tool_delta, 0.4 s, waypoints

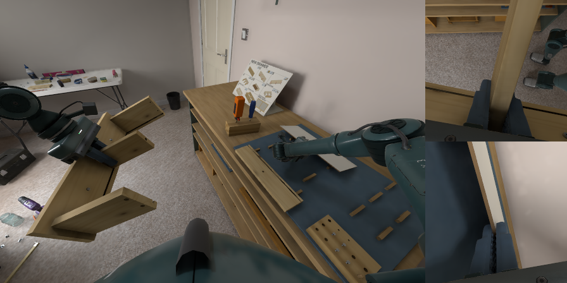R 456 481 483, 88 30 37, 28 -95 12, 3. L -291 321 280, 43 90 11, 18 3 -98, 14. Base. Head -5 42. Camera 551, 0 67 74, 100 0 0

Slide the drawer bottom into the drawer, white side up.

R508614450519545481497 L501500498500500500486 B500500500 E499500
